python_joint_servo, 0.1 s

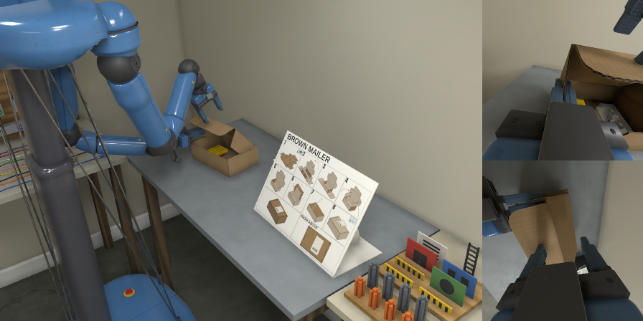R joints -34 20 105 -12 -106 -64, 530 34 1014, 39 1 -92, 92 3 39, 70. L joints -24 -15 92 -112 -28 115, 522 120 913, 100 2 -4, 2 -100 -2, 6. Torso joints 727. Base. Camera -456 -1480 1803, 52 70 -49, 78 -62 -6
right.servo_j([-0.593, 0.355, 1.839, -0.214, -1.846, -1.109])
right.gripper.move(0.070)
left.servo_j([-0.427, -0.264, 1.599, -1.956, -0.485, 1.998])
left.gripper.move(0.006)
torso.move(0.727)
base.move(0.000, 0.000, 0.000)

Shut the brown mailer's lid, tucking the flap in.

right.servo_j([-0.590, 0.365, 1.826, -0.225, -1.826, -1.113])
left.servo_j([-0.426, -0.265, 1.599, -1.961, -0.483, 2.004])
left.gripper.move(0.000)
